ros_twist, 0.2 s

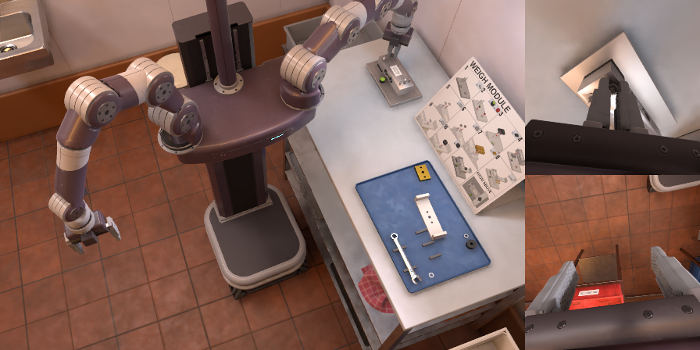R 237 -498 244, 0 0 -100, 0 100 0, 94. L -170 672 86, 0 -1 -100, 73 68 0, 12. Base. Camera 909 -224 1496, -48 15 -87, 37 93 -4

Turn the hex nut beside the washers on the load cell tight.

right_twist: {linear: {x: 0.000, y: 0.000, z: 0.000}, angular: {x: 0.00, y: 0.00, z: 0.00}}
right_gripper: {position: 0.094}
left_twist: {linear: {x: 0.000, y: 0.000, z: 0.000}, angular: {x: 0.00, y: 0.00, z: 0.00}}
left_gripper: {position: 0.027}
cmd_vel: {linear: {x: 0.000, y: 0.000}, angular: {z: 0.00}}
